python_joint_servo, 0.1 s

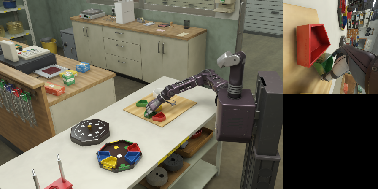R joints 65 78 -83 100 79 -23 -53, 529 -356 40, 56 -32 -77, 45 89 -4, 42, tips 12 2 105, 12 76 106, 5 36 62, -9 34 55, -18 33 50. Torso joints 590. Base. Camera 220 1241 1013, 19 -87 -46, -98 -19 -5
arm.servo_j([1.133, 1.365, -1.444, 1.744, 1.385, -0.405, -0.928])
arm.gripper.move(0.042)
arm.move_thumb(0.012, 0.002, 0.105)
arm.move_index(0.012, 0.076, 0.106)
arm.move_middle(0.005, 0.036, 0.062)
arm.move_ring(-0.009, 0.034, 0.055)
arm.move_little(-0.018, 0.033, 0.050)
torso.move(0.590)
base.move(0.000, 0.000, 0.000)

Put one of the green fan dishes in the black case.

arm.gripper.move(0.023)
arm.move_thumb(0.013, 0.011, 0.105)
arm.move_index(0.013, 0.068, 0.106)
arm.move_middle(0.005, 0.036, 0.060)
arm.move_ring(-0.009, 0.034, 0.054)
